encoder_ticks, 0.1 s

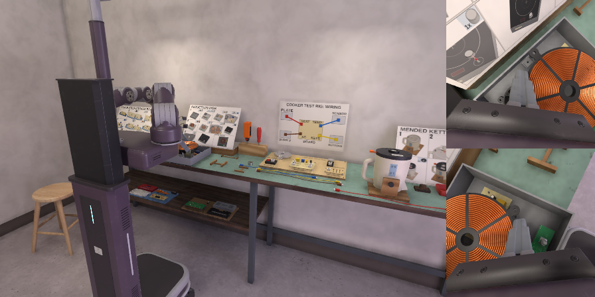R joints -39 59 40 31 140 -61 116, 532 35 78, 31 -47 -83, -81 -59 4, 0. L joints 5 70 10 54 -129 -36 -97, 676 143 89, 37 -42 -83, -79 -61 -4, 0. Torso joints 714. Base. Camera -791 -884 575, 85 43 -29, 45 -90 -1
1601,2717,2504,2400,3644,1352,3367,0,2105,2842,2158,2662,579,1642,939,0,714,0,0,2048

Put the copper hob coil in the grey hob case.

1596,2749,2483,2373,3636,1365,3379,0,2111,2865,2156,2650,571,1615,937,0,714,0,0,2048
